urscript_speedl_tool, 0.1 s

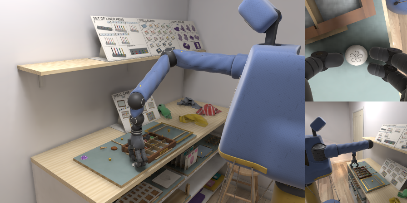R -68 739 1195, -1 100 0, 49 0 -87, 41, tips 0 -32 158, 15 31 161, -15 31 160. Base. Camera 772, 1 30 95, 100 -3 0

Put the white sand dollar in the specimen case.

speedl(in_tool([-0.002, 0.000, 0.044, 0.00, 0.00, 0.00]), a=5)
rq_move(187)
set_thumb([0.000, 0.000, 0.000])
set_index([0.000, 0.000, 0.000])
set_middle([0.000, 0.000, 0.000])
set_base([0.000, 0.000, 0.00])
